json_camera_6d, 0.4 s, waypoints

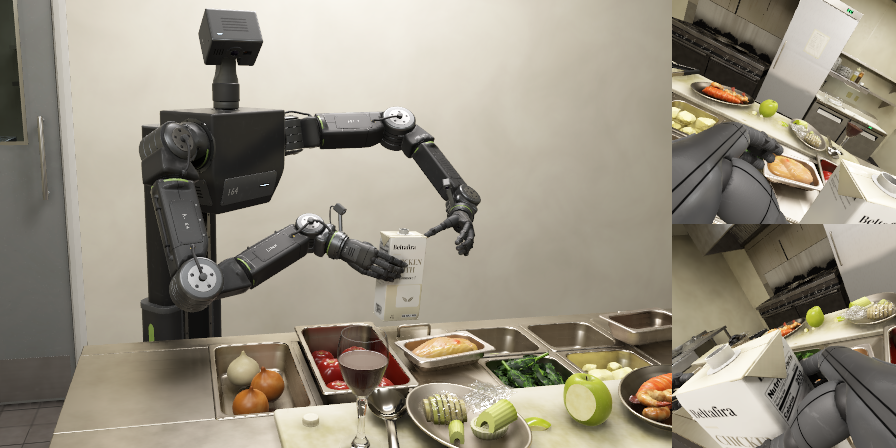R 129 84 1544, 86 30 42, 36 22 -91, 55, tips 11 8 106, 17 76 107, 3 75 105, -11 75 102, -23 77 91. L 248 35 1601, -75 47 -47, -60 -19 77, 81, tips 12 11 103, 17 -89 104, 3 -90 105, -11 -90 102, -24 -88 86. Camera 572, 2 -98 -22
{"right": {"position": [0.129, 0.084, 1.544], "rotation": [0.366, -0.928, -0.074, 0.364, 0.215, -0.906], "gripper": 0.055, "thumb": [0.011, 0.008, 0.106], "index": [0.017, 0.076, 0.107], "middle": [0.003, 0.075, 0.105], "ring": [-0.011, 0.075, 0.102], "little": [-0.023, 0.077, 0.091]}, "left": {"position": [0.248, 0.035, 1.601], "rotation": [-0.278, -0.861, -0.425, -0.604, -0.187, 0.775], "gripper": 0.081, "thumb": [0.012, 0.011, 0.103], "index": [0.017, -0.089, 0.104], "middle": [0.003, -0.090, 0.105], "ring": [-0.011, -0.090, 0.102], "little": [-0.024, -0.088, 0.086]}}

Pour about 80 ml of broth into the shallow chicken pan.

{"right": {"position": [0.153, 0.066, 1.486], "rotation": [0.428, -0.851, -0.306, 0.277, 0.446, -0.851], "gripper": 0.040, "thumb": [0.015, 0.037, 0.102], "index": [0.017, 0.067, 0.108], "middle": [0.003, 0.066, 0.105], "ring": [-0.010, 0.073, 0.102], "little": [-0.024, 0.078, 0.091]}, "left": {"position": [0.264, 0.017, 1.616], "rotation": [-0.260, -0.855, -0.448, -0.673, -0.173, 0.720], "gripper": 0.081, "thumb": [0.013, 0.011, 0.103], "index": [0.017, -0.089, 0.104], "middle": [0.003, -0.089, 0.106], "ring": [-0.011, -0.090, 0.102], "little": [-0.024, -0.087, 0.086]}}
